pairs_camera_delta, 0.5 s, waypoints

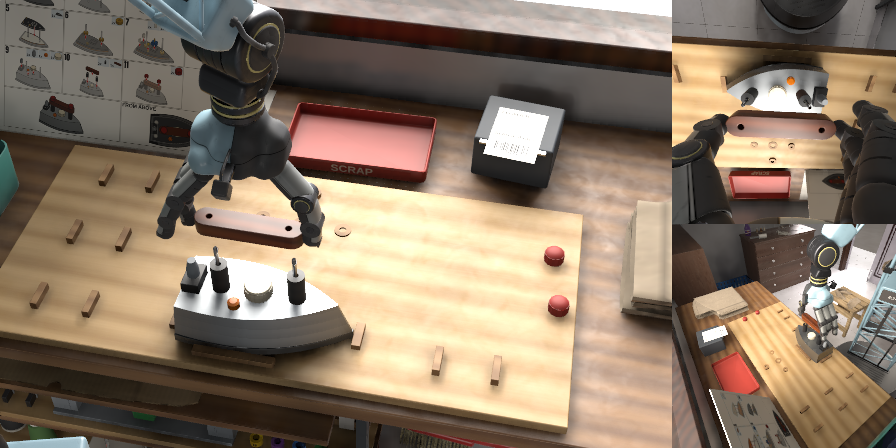R -110 -4 1279, -1 70 71, -98 -16 14, 134, tips 0 -82 176, 30 95 176, 0 75 178, -30 95 176. Base. Camera 1088, -2 -71 -71

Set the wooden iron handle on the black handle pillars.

position x=+5 y=+14 z=-9 rotation rx=-0.6 ry=+0.0 rz=+0.0 grip=-14 thumb thumb_x=+0 thumb_y=+16 thumb_z=+4 index index_x=+0 index_y=+0 index_z=+0 middle middle_x=+0 middle_y=-23 middle_z=+2 ring ring_x=+0 ring_y=+0 ring_z=+0 | base forward=+0 left=+0 turn_left=+0.0
